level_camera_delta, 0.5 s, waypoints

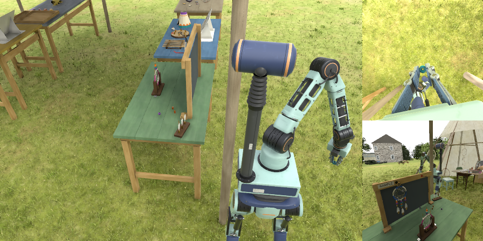R 801 1185 1091, 24 94 23, 70 0 -71, 21. Base. Camera 1360, -3 62 78, 100 5 0

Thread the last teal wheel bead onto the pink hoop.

R500500501500500501494 B457582393
